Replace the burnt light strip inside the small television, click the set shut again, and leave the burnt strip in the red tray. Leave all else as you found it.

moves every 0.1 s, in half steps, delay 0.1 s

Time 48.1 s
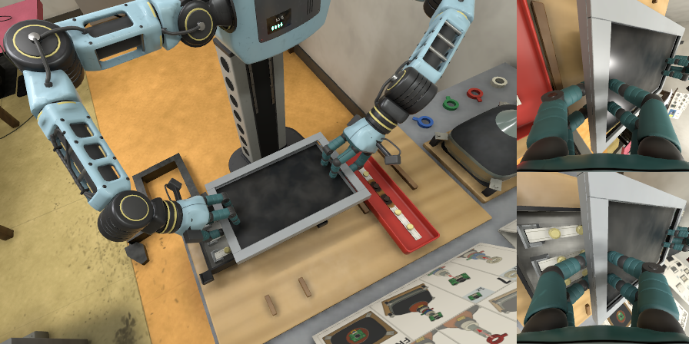C558 R468637304561575528567433532014t519483630i519513627m481513627r481483630e405563352 L527637332440575473432434468013t519514628i519485629m481485629r481513628e598587411

R410514463498500508500 L412514464
R443526479 L445528479
R473534494 L475534492
R491532502 L494534501
R499528504 L499528504
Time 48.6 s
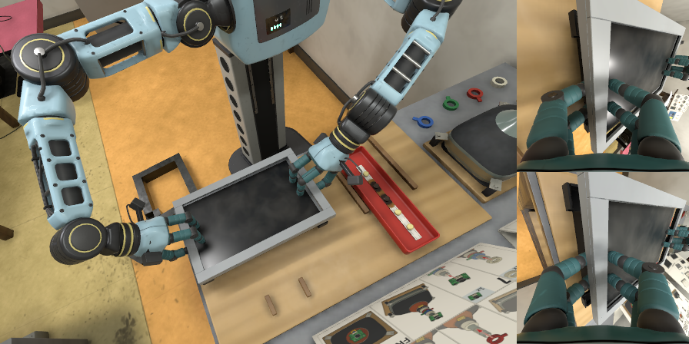C558 R453642297560575528568434532014t519483629i519513628m481513628r481483630e405569351 L513642325440575473432434468013t519514628i519485629m481485629r481513628e588590404

R499524504 L501524504
R499518504 L502518502
R499512504 L502512502
hold
L500502502502500492500
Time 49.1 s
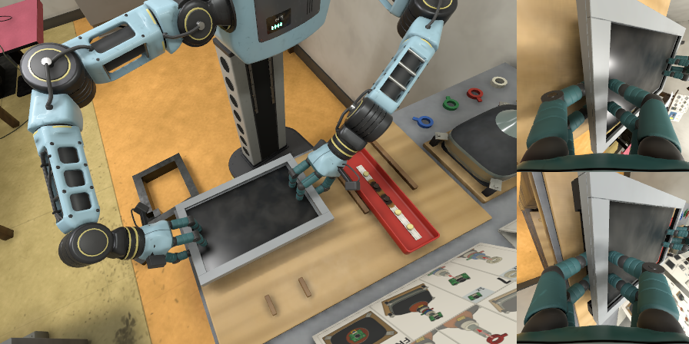C558 R453646298560575528568434532014t519483629i519513628m481514628r481484629e405572350 L513647325440575472432434468013t519514628i519485629m481484629r481513628e587592404

R500504502
hold
hold
R500482502 L500480502
R500458502 L500458502
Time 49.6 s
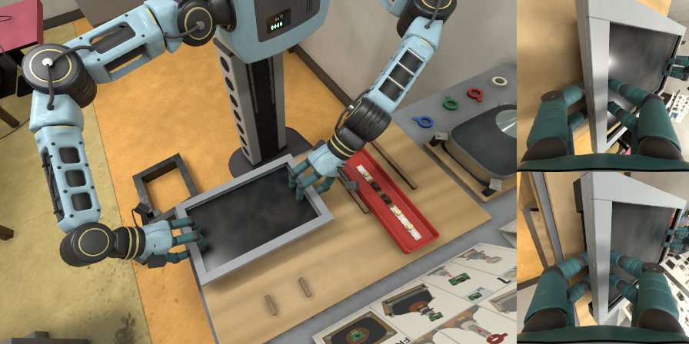C558 R453647298560575528568434532014t519483629i519513628m481514628r481484630e405573350 L513647325440575472432434468013t519514628i519485629m481484629r481513628e587592404

R499440504 L499440504
R501438506 L501440506
R501448506e504460501 L501450504
R501464504e504472499 L502464502
R499478504 L502478502
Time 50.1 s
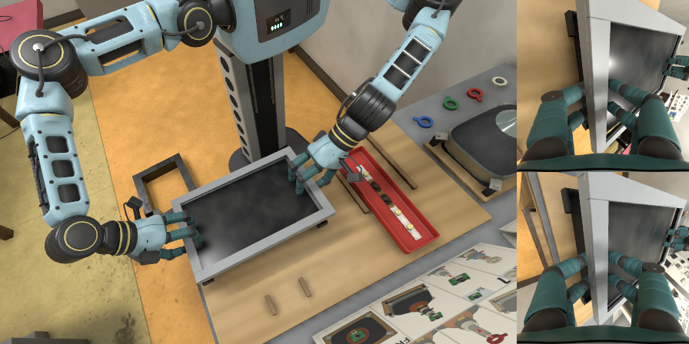C558 R453637297560575528568434532014t519483629i519513628m481514628r481484630e405564351 L513637325441575472432434468013t519514628i519485629m481484629r481513628e589586404

R499486504 L502486502
hold
hold
hold
Rm500488497 L501496504504500493500
